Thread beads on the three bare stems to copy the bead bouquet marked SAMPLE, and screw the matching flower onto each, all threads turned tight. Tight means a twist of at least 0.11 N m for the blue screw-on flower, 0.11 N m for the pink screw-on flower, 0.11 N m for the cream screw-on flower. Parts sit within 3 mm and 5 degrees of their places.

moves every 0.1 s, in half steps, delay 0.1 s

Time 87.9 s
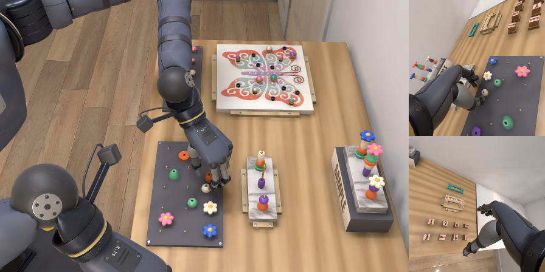C547 R481661324500600500591500458096t515488623i521606624m504606625r487607622l472604602e392637294 L503711414500600500430500571031t515476624i524430626m507430625r490460566l478461559e480638509

hold
L500500500
L500500500500502500500
hold
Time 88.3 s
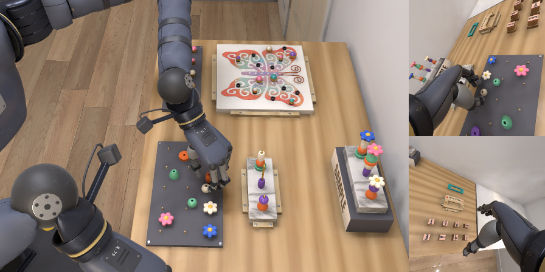C547 R481661324500600500591500458096t515488623i521606624m504606625r487607622l472604602e392637294 L503712415500600500430500571031t515476624i524430626m507430625r490460566l478461559e480639509

L500498500500500500500
hold
L500502500
L500512500
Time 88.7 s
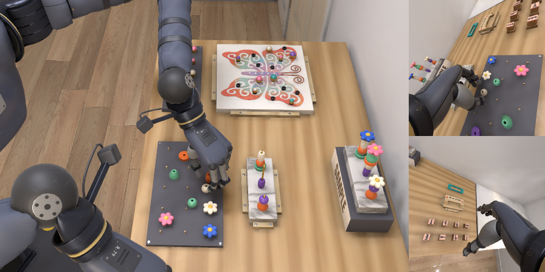C547 R481661324500600500591500458096t515488623i521606624m504606625r487607622l472604602e392637294 L503711415500600500430500571031t515476624i524430626m507430625r490460566l478461559e480639509

L500520500
L500524500
L500524500
L500518500
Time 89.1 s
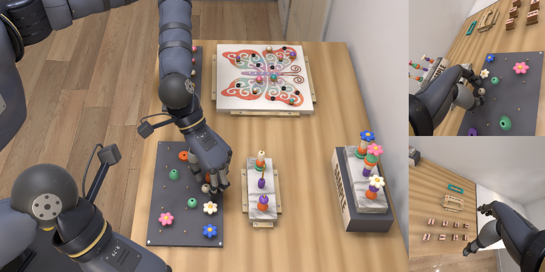C547 R481661324500600500591500458096t515488623i521606624m504606625r487607622l472604602e392637294 L503716415500600500430500571031t515476624i524430626m507430625r490460566l478461559e480641509

L500512500t500496500i500505500m500504500
L498508500t500495500i500506500m500505500
Lt500495500i500506500m500505500
L500502500t500496500i500506500m500505500
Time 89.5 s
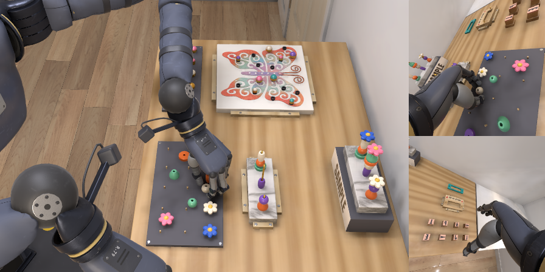C547 R481661324500600500591500458096t515488623i521606624m504606625r487607622l472604602e392637294 L503718415500600500430500571023t515472624i524435626m507434625r490460566l478461559e481642508

Lt500496500i500506500m500505500
Lt500496500i500506500m500505500
Lt500501500i500502499m500506500
L500498500t500498499i499503499m500501499
